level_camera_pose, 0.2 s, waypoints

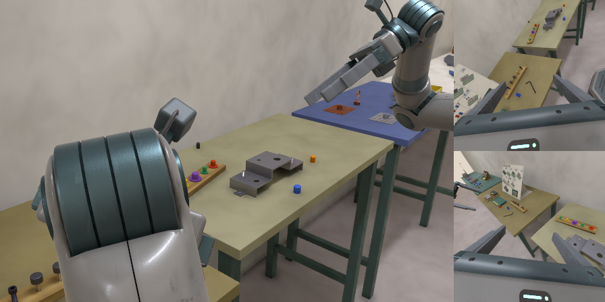R 193 224 850, -78 58 -23, -4 32 95, 128. L -107 283 423, -17 62 76, 94 33 -5, 128. Base. Camera 544, 1 38 93, 100 -2 0
R548556463422558477496532595128 L473571356483562576594533495128 B500500500

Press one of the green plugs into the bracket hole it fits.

R541561466422559479497530595088
